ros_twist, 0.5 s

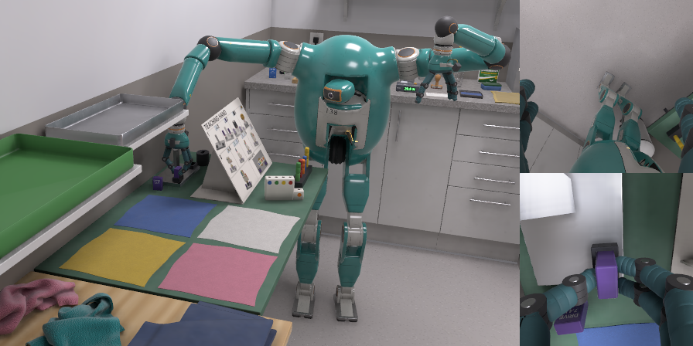R 424 -592 57, -2 0 -100, 17 99 0, 12, tips 0 -14 144, 12 14 146, -12 14 146. L 340 296 355, 0 0 -100, 50 -87 0, 126, tips 0 75 145, 12 -74 147, -12 -74 147. Base. Camera 2250 -128 776, -93 -8 -36, -10 99 3

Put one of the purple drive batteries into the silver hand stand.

right_twist: {linear: {x: 0.000, y: 0.000, z: -0.017}, angular: {x: 0.00, y: 0.00, z: 0.00}}
right_gripper: {position: 0.000}
right_thumb: {thumb_x: 0.000, thumb_y: 0.000, thumb_z: 0.000}
right_index: {index_x: 0.000, index_y: 0.000, index_z: 0.000}
right_middle: {middle_x: 0.000, middle_y: 0.000, middle_z: 0.000}
left_twist: {linear: {x: 0.000, y: 0.000, z: 0.000}, angular: {x: 0.00, y: 0.00, z: 0.00}}
left_gripper: {position: 0.126}
left_thumb: {thumb_x: 0.000, thumb_y: 0.000, thumb_z: 0.000}
left_index: {index_x: 0.000, index_y: 0.000, index_z: 0.000}
left_middle: {middle_x: 0.000, middle_y: 0.000, middle_z: 0.000}
cmd_vel: {linear: {x: 0.000, y: 0.000}, angular: {z: 0.000}}
